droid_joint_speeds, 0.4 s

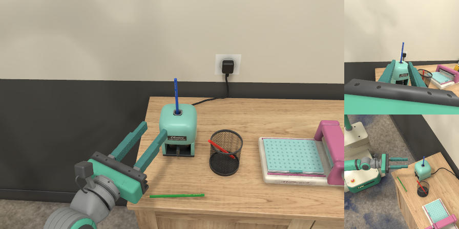R joints 65 52 -115 127 -153 7 -161, 522 306 970, 42 91 0, 91 -42 0, 44. Camera 636 -167 1495, -10 71 -70, 99 9 -5

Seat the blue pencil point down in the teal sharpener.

done
